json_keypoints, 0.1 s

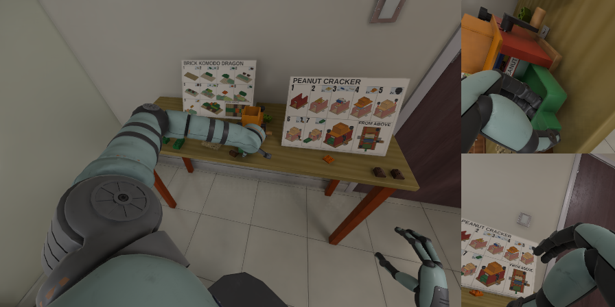R 421 -87 912, 59 67 -45, 63 -3 77, 60, tips 13 3 105, 18 76 106, 3 75 105. L 511 406 813, -14 27 -95, -87 -50 -1, 21, tips 13 -22 104, 18 -54 105, 3 -55 104. Base. Head 43 41. Camera 122 58 1363, 46 51 -73, 68 -73 -9
{"right": {"points": [350.1, -166.8, 966.2, 395.5, -85.4, 880.6, 446.3, -88.1, 942.7], "thumb": [12.6, 2.8, 104.6], "index": [17.8, 75.8, 105.6], "middle": [3.5, 75.3, 105.3]}, "left": {"points": [527.9, 373.2, 927.2, 493.1, 396.0, 812.8, 528.3, 416.1, 813.3], "thumb": [13.1, -21.8, 104.3], "index": [18.2, -54.3, 105.4], "middle": [3.3, -55.5, 104.5]}, "base": [0.0, 0.0, 0.000], "head": [0.752, 0.721]}

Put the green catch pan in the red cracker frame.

{"right": {"points": [350.2, -167.0, 966.0, 395.7, -85.6, 880.5, 446.3, -88.2, 942.6], "thumb": [12.3, 2.4, 104.5], "index": [17.7, 76.0, 105.6], "middle": [3.6, 75.4, 105.2]}, "left": {"points": [539.3, 379.5, 927.3, 511.2, 406.2, 813.0, 533.8, 419.0, 813.4], "thumb": [15.1, -39.8, 99.2], "index": [17.4, -41.0, 100.4], "middle": [3.5, -49.8, 102.3]}, "base": [0.1, 0.1, 0.000]}
